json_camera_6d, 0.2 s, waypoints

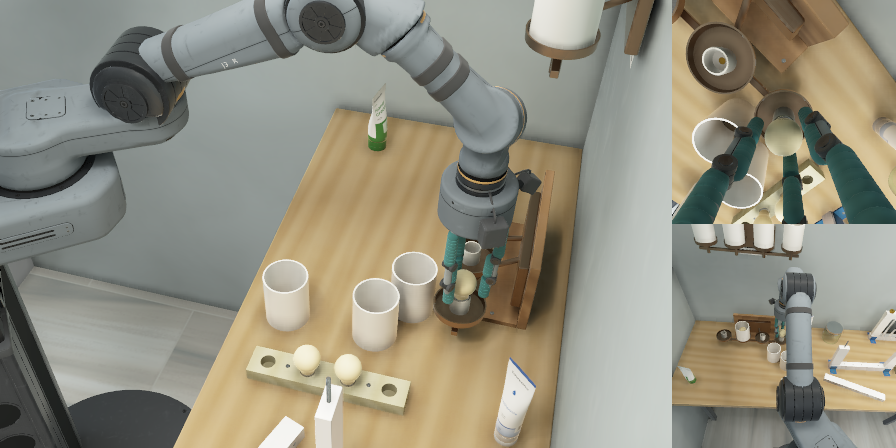R 185 87 1184, 0 72 70, 95 21 -22, 46. Camera 1010, 0 -72 -70
{"arm": {"position": [0.185, 0.087, 1.184], "rotation": [0.304, -0.663, 0.684, 0.953, 0.213, -0.216], "gripper": 0.046}}

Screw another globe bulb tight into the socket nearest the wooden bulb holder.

{"arm": {"position": [0.185, 0.086, 1.185], "rotation": [0.258, -0.673, 0.693, 0.966, 0.182, -0.184], "gripper": 0.046}}
